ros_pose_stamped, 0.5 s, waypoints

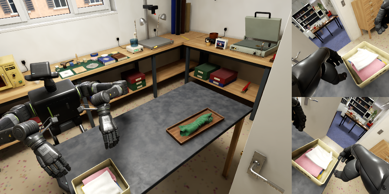R 675 -105 194, 16 18 -97, 97 17 19, 34, tips 15 23 125, 21 71 125, 4 71 125, -13 72 121, -27 74 110. L 675 94 194, 16 -18 -97, -97 17 -19, 31, tips 15 -24 124, 21 -70 126, 4 -70 125, -13 -71 122, -28 -73 110. Base. Camera 1283 -64 823, -70 47 -54, 60 80 -8
right_pose: {position: {x: 0.6751, y: -0.1049, z: 0.1938}, orientation: {x: 0.632, y: 0.766, z: 0.120, w: 0.004}}
right_gripper: {position: 0.0337}
right_thumb: {thumb_x: 0.0149, thumb_y: 0.0227, thumb_z: 0.1246}
right_index: {index_x: 0.0211, index_y: 0.0715, index_z: 0.1252}
right_middle: {middle_x: 0.0038, middle_y: 0.0714, middle_z: 0.1249}
right_ring: {ring_x: -0.0127, ring_y: 0.0718, ring_z: 0.1214}
right_little: {little_x: -0.0275, little_y: 0.0743, little_z: 0.1096}
left_pose: {position: {x: 0.6748, y: 0.0943, z: 0.1939}, orientation: {x: -0.634, y: 0.764, z: -0.120, w: 0.005}}
left_gripper: {position: 0.0311}
left_thumb: {thumb_x: 0.0153, thumb_y: -0.0240, thumb_z: 0.1243}
left_index: {index_x: 0.0214, index_y: -0.0699, index_z: 0.1257}
left_middle: {middle_x: 0.0038, middle_y: -0.0702, middle_z: 0.1255}
left_ring: {ring_x: -0.0127, ring_y: -0.0707, ring_z: 0.1216}
left_little: {little_x: -0.0278, little_y: -0.0727, little_z: 0.1096}
base: {forward: 0.0000, left: 0.0000, turn_left: 0.000}

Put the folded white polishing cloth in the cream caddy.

right_pose: {position: {x: 0.6312, y: -0.1192, z: 0.2073}, orientation: {x: 0.646, y: 0.754, z: 0.116, w: 0.003}}
right_gripper: {position: 0.0889}
right_thumb: {thumb_x: 0.0149, thumb_y: -0.0045, thumb_z: 0.1247}
right_index: {index_x: 0.0211, index_y: 0.0983, index_z: 0.1253}
right_middle: {middle_x: 0.0037, middle_y: 0.0993, middle_z: 0.1253}
right_ring: {ring_x: -0.0127, ring_y: 0.0997, ring_z: 0.1215}
right_little: {little_x: -0.0277, little_y: 0.0989, little_z: 0.1056}
left_pose: {position: {x: 0.6310, y: 0.1125, z: 0.2071}, orientation: {x: -0.646, y: 0.754, z: -0.116, w: 0.005}}
left_gripper: {position: 0.0888}
left_thumb: {thumb_x: 0.0152, thumb_y: 0.0056, thumb_z: 0.1245}
left_index: {index_x: 0.0214, index_y: -0.0988, index_z: 0.1259}
left_middle: {middle_x: 0.0037, middle_y: -0.0998, middle_z: 0.1256}
left_ring: {ring_x: -0.0127, ring_y: -0.0995, ring_z: 0.1218}
left_little: {little_x: -0.0280, little_y: -0.0995, little_z: 0.1055}
base: {forward: 0.0001, left: 0.0003, turn_left: 0.000}
